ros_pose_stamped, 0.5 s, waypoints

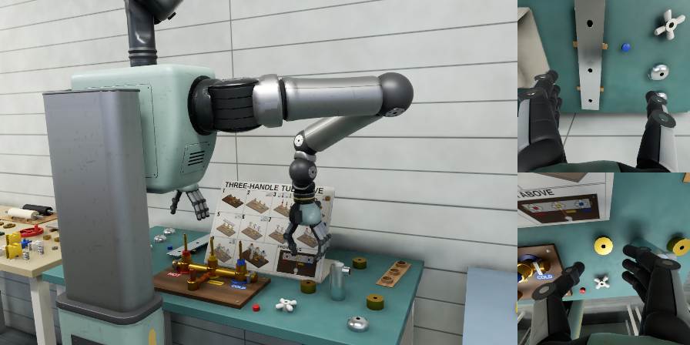R 350 -283 117, 1 -3 -100, 0 -100 3, 57, tips 0 -39 145, 23 36 147, 0 36 147, -23 36 147. L 537 268 136, 1 0 -100, 8 100 0, 126, tips 0 76 145, 23 -73 146, 0 -74 147, -23 -75 147. Base. Camera -732 -697 545, 88 45 -17, 45 -89 -4
right_pose: {position: {x: 0.3501, y: -0.2833, z: 0.1172}, orientation: {x: 1.000, y: -0.002, z: 0.005, w: 0.014}}
right_gripper: {position: 0.0571}
right_thumb: {thumb_x: 0.0000, thumb_y: -0.0388, thumb_z: 0.1451}
right_index: {index_x: 0.0230, index_y: 0.0363, index_z: 0.1465}
right_middle: {middle_x: 0.0000, middle_y: 0.0360, middle_z: 0.1468}
right_ring: {ring_x: -0.0230, ring_y: 0.0361, ring_z: 0.1465}
left_pose: {position: {x: 0.5370, y: 0.2681, z: 0.1355}, orientation: {x: 0.042, y: 0.999, z: 0.001, w: 0.005}}
left_gripper: {position: 0.1261}
left_thumb: {thumb_x: 0.0000, thumb_y: 0.0756, thumb_z: 0.1448}
left_index: {index_x: 0.0230, index_y: -0.0734, index_z: 0.1465}
left_middle: {middle_x: 0.0000, middle_y: -0.0741, middle_z: 0.1466}
left_ring: {ring_x: -0.0230, ring_y: -0.0745, ring_z: 0.1466}
base: {forward: 0.0000, left: 0.0000, turn_left: 0.000}

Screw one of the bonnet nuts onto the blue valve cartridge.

right_pose: {position: {x: 0.3487, y: -0.2843, z: 0.0437}, orientation: {x: 1.000, y: -0.002, z: 0.005, w: 0.014}}
right_gripper: {position: 0.0565}
right_thumb: {thumb_x: 0.0000, thumb_y: -0.0381, thumb_z: 0.1451}
right_index: {index_x: 0.0230, index_y: 0.0359, index_z: 0.1465}
right_middle: {middle_x: 0.0000, middle_y: 0.0359, middle_z: 0.1468}
right_ring: {ring_x: -0.0230, ring_y: 0.0359, ring_z: 0.1466}
left_pose: {position: {x: 0.5372, y: 0.2679, z: 0.1353}, orientation: {x: 0.042, y: 0.999, z: 0.001, w: 0.005}}
left_thumb: {thumb_x: 0.0000, thumb_y: 0.0750, thumb_z: 0.1455}
left_index: {index_x: 0.0230, index_y: -0.0735, index_z: 0.1464}
left_middle: {middle_x: 0.0000, middle_y: -0.0740, middle_z: 0.1472}
left_ring: {ring_x: -0.0230, ring_y: -0.0742, ring_z: 0.1468}
